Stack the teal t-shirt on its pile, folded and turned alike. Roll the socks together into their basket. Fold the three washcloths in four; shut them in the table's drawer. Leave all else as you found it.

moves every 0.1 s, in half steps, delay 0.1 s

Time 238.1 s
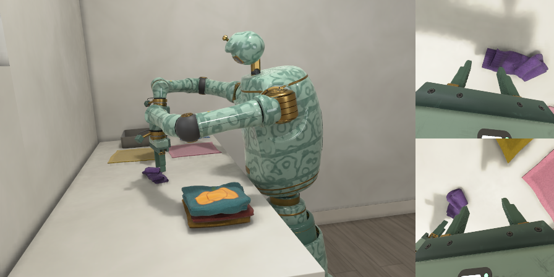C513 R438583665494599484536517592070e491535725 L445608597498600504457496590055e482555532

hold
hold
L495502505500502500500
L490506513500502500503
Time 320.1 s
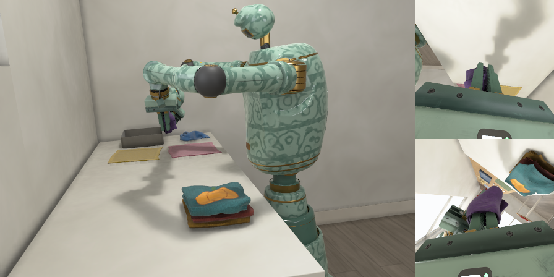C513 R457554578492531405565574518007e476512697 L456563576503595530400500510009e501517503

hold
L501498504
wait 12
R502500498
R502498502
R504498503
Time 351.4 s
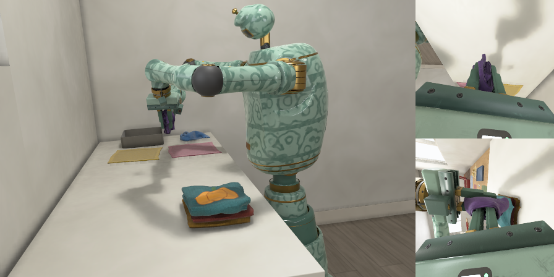C513 R458552583493531405466589531007e478511701 L457562580502595531400499509019e499516506

R502498498501498506500
R502498500501498508500
R502498500501496508500
R504498501500496510500
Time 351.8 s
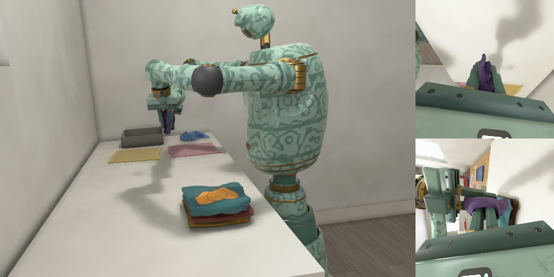C513 R458552583493531405462587531007e478511701 L457562580502595531400499509019e499516506

R504498503500496510500
R503498505501498508500
R501498506501498508500 L500500500
R501498506500496510500 L500500500500500500497
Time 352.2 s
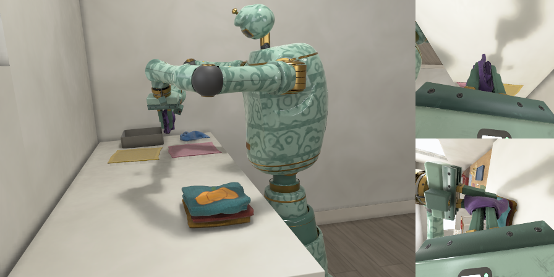C513 R458552584492531405456584531007e478511702 L457562581502595531400499510019e499516506

R501496506500496510500
R501496506501496508500
R503496509501496508500 L500498500500500500497
R502496511501498508500
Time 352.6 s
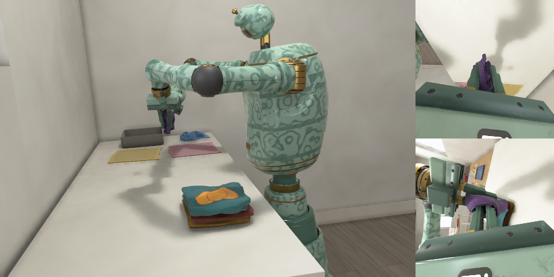C513 R458552585493531405449581530007e479510703 L457562581502595531400499510017e499516506

R502494512501498508500 L502500500
R501494516500496510500
R503494519500496510500
R505492521501498508500
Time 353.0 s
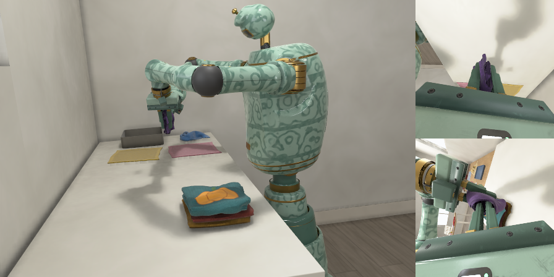C513 R458551588493530405443577529007e480509705 L457562581502595531400499510016e499516506

R502490525501498508500
R502490525501496508500
R503492521501496506500
R502496514501498504500
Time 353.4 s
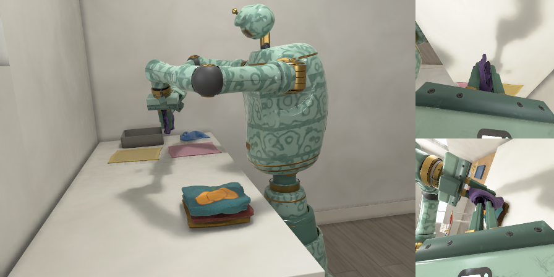C513 R459549593493530405438573528007e483507709 L457562581502595531400499510016e499516506

R501496506
R502498502
hold
hold
hold
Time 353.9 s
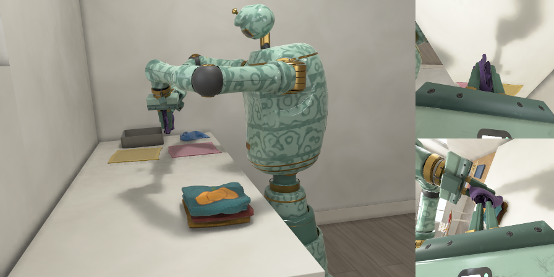C513 R459549594493531405437572528007e485505710 L457562581502595531400499510016e499516506

R496500499500502500500
R488498498500506500500
R476496498502512500500
R464496496504520501500
R454496497504526499500
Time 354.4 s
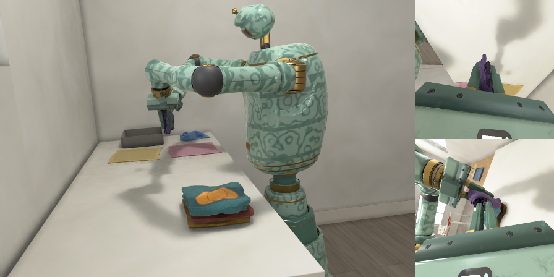C513 R456548594489531406438572531007e484506710 L457562581502595531400499510016e499516506

R445500501507530495500
R440502507511534494500e493504491
R437504512515538492500e492508489
R440512521518542489500e491512491
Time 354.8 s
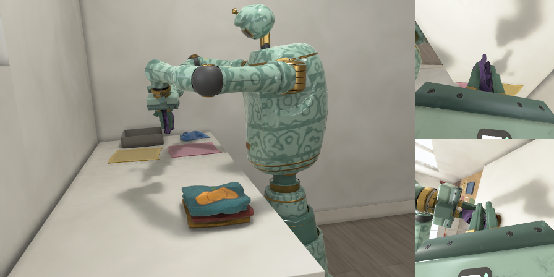C513 R445548594470537412449572547007e483507708 L457562581502595531400499510016e499516506

R447516530523542485500e490512486
R458522536528540480500e490516488
R473526542530536477500e490514486
R490532547533532473500e490514486
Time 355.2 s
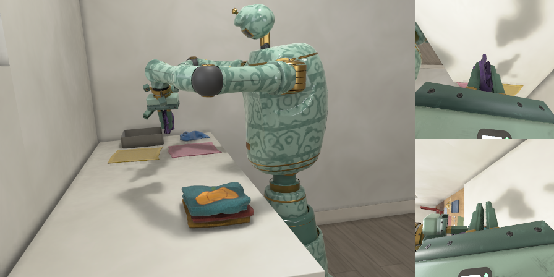C513 R433552600452554431474567570007e481509705 L457562581502595531400499510016e499516506

R506530550537526472500e489512482
R522526550540518468500e489512482
R537520548540510468500e490510484
R547512548540504468500e490512484
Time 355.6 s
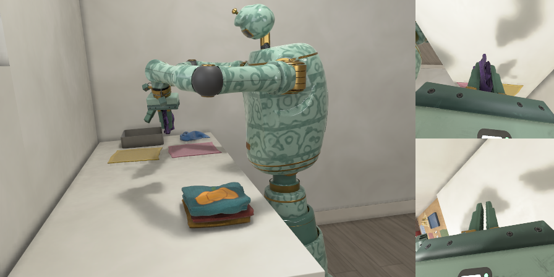C513 R434558610456579457502549587007e479512703 L457562581502595531400499510016e499516506

R553506545538496468500e491510482
R554498543535490469500e491512482
R550492541531486473500e492512485
R545488536528482476500e492510485
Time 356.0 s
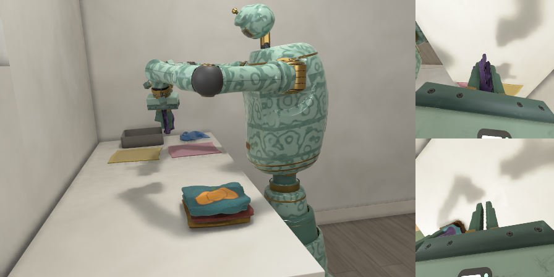C513 R444560619477595480508523597007e477515700 L457562581502595531400499510016e499516506

R538484530524478479500e494506487
R530484527519478483500e494506487
R525484522514480486500e495510491
R518488517512484490500e495508491 L500498500
